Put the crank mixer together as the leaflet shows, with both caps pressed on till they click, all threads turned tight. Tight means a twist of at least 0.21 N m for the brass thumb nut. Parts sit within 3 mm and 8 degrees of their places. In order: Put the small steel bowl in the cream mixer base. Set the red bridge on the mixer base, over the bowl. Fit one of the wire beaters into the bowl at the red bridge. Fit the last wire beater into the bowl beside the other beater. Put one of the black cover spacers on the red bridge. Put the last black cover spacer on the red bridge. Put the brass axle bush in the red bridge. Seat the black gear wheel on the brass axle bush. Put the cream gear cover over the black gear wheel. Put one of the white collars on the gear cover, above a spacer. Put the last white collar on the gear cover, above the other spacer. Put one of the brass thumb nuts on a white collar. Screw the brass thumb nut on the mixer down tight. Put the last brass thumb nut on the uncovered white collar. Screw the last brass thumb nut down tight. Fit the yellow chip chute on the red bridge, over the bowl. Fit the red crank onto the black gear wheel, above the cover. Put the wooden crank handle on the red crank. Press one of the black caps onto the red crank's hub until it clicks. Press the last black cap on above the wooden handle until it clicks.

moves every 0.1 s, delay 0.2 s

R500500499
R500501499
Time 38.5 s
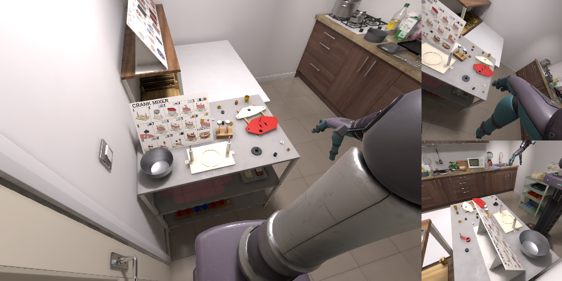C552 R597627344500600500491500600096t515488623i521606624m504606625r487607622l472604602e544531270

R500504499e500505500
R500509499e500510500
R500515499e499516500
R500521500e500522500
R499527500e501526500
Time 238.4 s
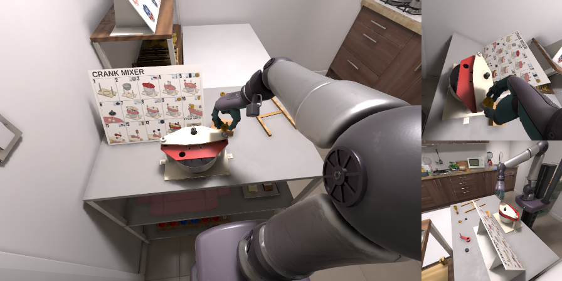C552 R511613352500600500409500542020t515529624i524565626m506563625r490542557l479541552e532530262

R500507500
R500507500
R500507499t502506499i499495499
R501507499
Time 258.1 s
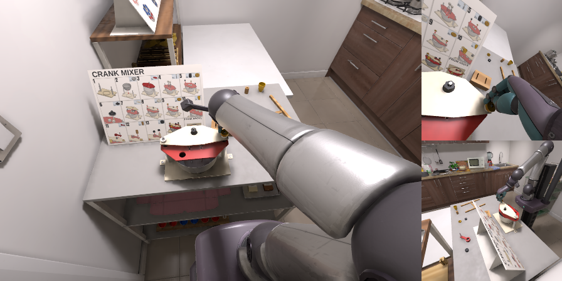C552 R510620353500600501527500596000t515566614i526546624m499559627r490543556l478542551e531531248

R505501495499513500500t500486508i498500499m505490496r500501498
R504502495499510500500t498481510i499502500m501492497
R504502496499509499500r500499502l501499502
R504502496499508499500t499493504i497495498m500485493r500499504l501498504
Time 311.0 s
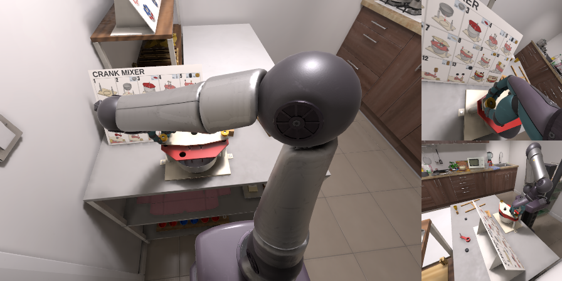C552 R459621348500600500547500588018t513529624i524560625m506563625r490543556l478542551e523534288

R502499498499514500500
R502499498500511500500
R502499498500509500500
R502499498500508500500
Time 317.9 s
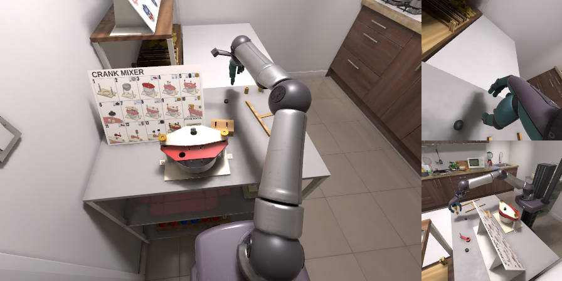C552 R529635453500600499509501600046t515516624i523577625m506577625r490540566l478539560e548576338

hold
hold
hold
hold
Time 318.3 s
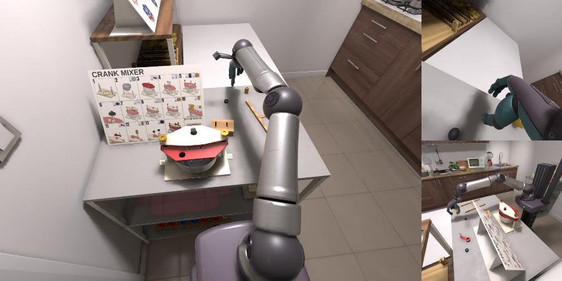C552 R529639457500600499505501600046t515516624i523577625m506577625r490540566l478539560e547584342

hold
hold
hold
R500500498
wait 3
B500499500
B500492500
B500478499
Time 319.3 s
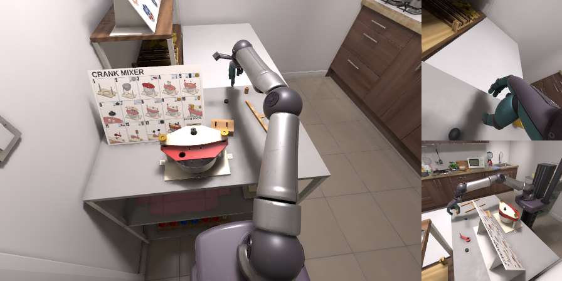C552 R529640457499600500505500600046t515516624i523577625m506577625r490540566l478539560e547584342

B499462499
B499450499
B499443499
B499442499
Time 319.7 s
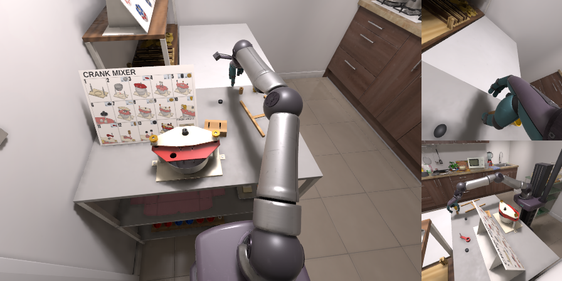C552 R530640457500600500505500600046t515516624i523577625m506577625r490540566l478539560e545584342

B499446499
B499455499
B500468499
B500483499
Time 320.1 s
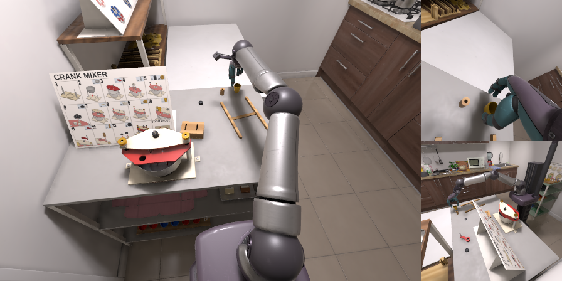C552 R528640457499600500505500600046t515516624i523577625m506577625r490540566l478539560e544584342

hold
hold
hold
hold
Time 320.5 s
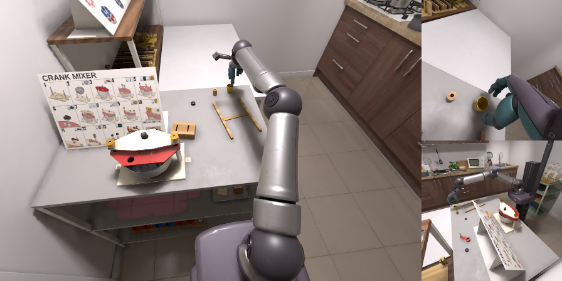C552 R528640457499600500505500600046t515516624i523577625m506577625r490540566l478539560e546584342

hold
hold
hold
R500500499
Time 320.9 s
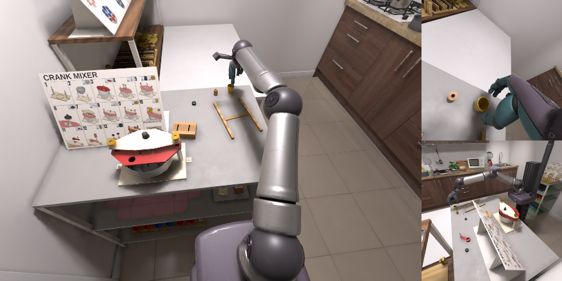C552 R529640457499600500505500600046t515516624i523577625m506577625r490540566l478539560e547584342

R499505500
R499512502501499499500
R499517502
R499519502
R499518500
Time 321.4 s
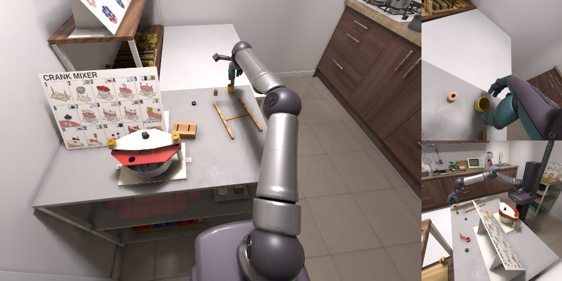C552 R528642457500600500504500600046t515516624i523577625m506577625r490540566l478539560e547584342

R500515499
R500510499
hold
hold
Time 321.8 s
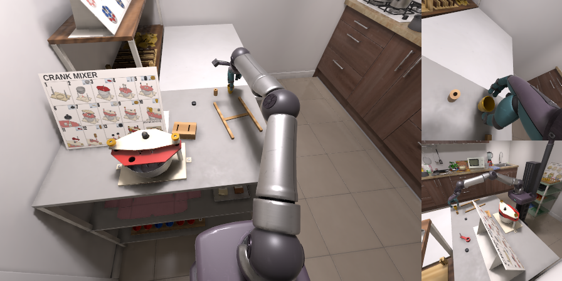C552 R528647458500600500504500600046t515516624i523577625m506577625r490540566l478539560e547586343

hold
Rt500505500i500496500m500495500
hold
Ri500496500m500495500
Rt500504500i500496500m500495500
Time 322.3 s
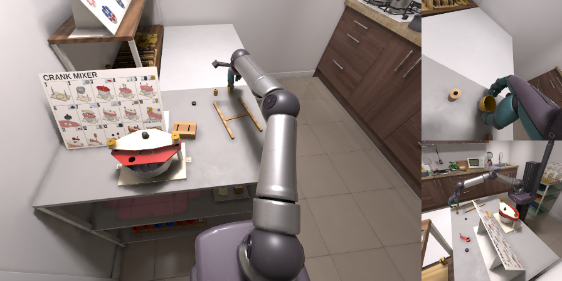C552 R528648458500600500504500600045t515517624i523577625m506576625r490540566l478539560e547587343

Rt500504500i500496500m500495500
Ri500496500m500495500
Rt500501500i500496500m500495500
Rt500499500i500496500m500500499
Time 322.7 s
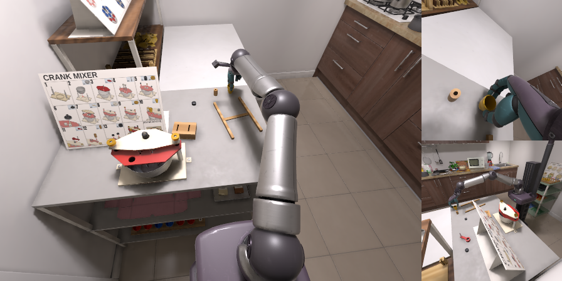C552 R528648458500600500504500600033t515522624i523571625m506570625r490540566l478539560e547587343

Rt500503499i500501500m500499499
Rt501509499i500500499m500498499r500500498l501501499
Rt501513498i500498500m500495499r500500497l501501497
Rt501510498i500496499
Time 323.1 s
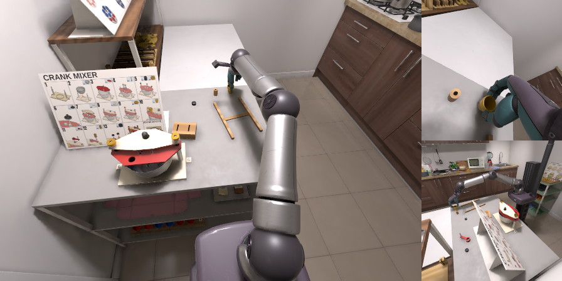C552 R528648458500600500504500600032t515521624i524569625m506568625r490540566l478539560e547587343

Ri499494499m500493498r500500497l501500497
Rt500509498r500500497l501500498
Rt500510498l500500498
Rr500500497l500500498
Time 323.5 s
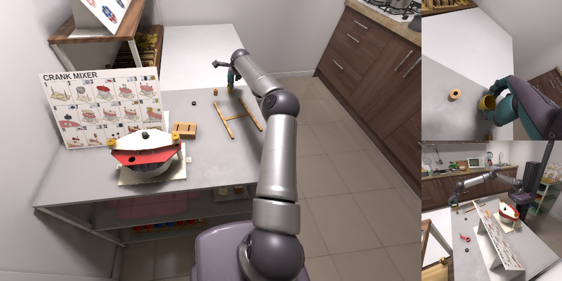C552 R528648458500600500504500600030t515524624i524570625m507568625r490540563l479540557e547587343

Rt501511498l500500498
Rr500501497l500501498
Rm499493498l500501498
R500493497
R499482495500499500500r500501498l500501498
R496470486500496500500
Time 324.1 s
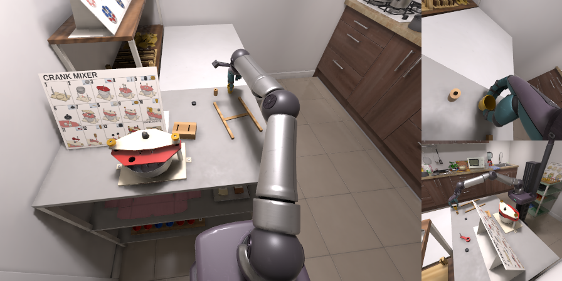C552 R528648458500600500504500600030t515524624i523569625m506567625r490541558l478541553e547587343

R491460472500492500500
R485457457500488500500t500512498r500502499
R480460445500484500500e528448462
R477466437500482500500
